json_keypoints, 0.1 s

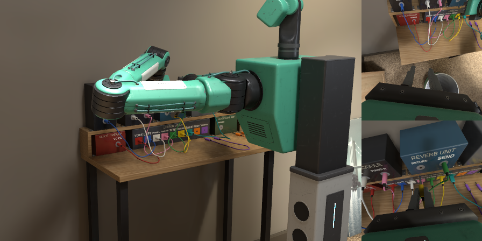R 707 37 163, 65 -1 -76, -1 -100 0, 12. L 433 326 286, 44 -15 -89, -35 -94 -1, 34. Base. Camera -1108 1249 632, 80 -55 -22, -56 -83 1
{"right": {"points": [629.8, 38.3, 255.1, 707.4, 53.7, 163.4, 707.2, 21.2, 163.5]}, "left": {"points": [380.0, 344.6, 392.7, 423.3, 300.6, 286.2, 442.2, 351.8, 286.7]}, "base": [0.0, 0.0, 0.000]}

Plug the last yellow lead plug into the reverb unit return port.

{"right": {"points": [648.3, 31.8, 258.3, 724.6, 40.9, 165.6, 724.4, 20.5, 165.7]}, "left": {"points": [380.2, 344.6, 392.7, 423.4, 300.7, 286.2, 442.3, 351.8, 286.7]}, "base": [-0.1, 0.0, 0.000]}
